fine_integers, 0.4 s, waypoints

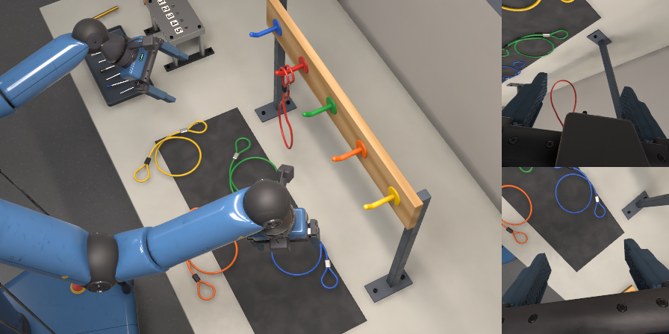R 626 -199 1076, 20 14 -97, 96 -21 17, 94. L 465 295 989, 72 -10 -68, 42 85 33, 94. Camera 472 -793 2348, 8 51 -85, 98 -18 -2
62593,-19851,107580,24001,19552,3803,9400,46533,29463,98875,6818,22286,1668,9400

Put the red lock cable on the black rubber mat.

61939,-23920,107233,24614,18479,3827,9400,48561,27219,101037,10895,21392,3440,9000
